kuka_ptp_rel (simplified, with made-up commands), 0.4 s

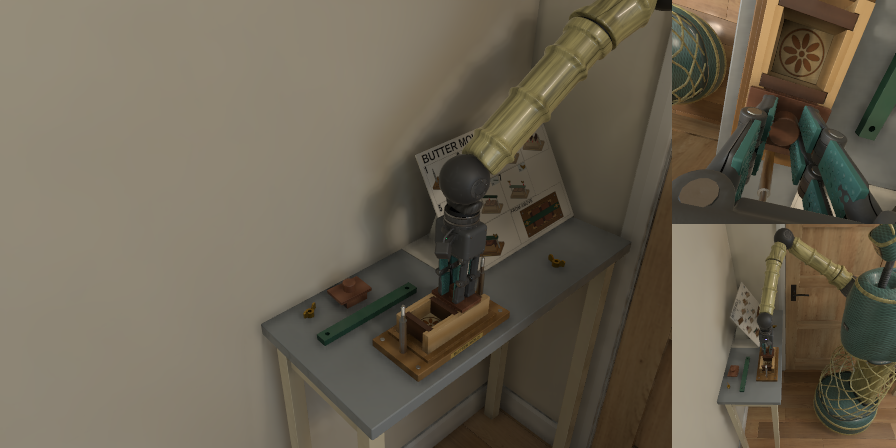R joints 128 21 42 111 -61 -51 -10, 671 -48 96, 0 1 -100, 96 -27 -1, 25. Torso joints 644. Camera 301 778 805, 53 -66 -53, -80 -59 -6

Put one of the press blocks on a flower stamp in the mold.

PTP_REL {A1 0.13, A2 0.08, A3 0.06, A4 -0.05, A5 0.16, A6 -0.16, A7 -0.17}
GRIP(35.0)
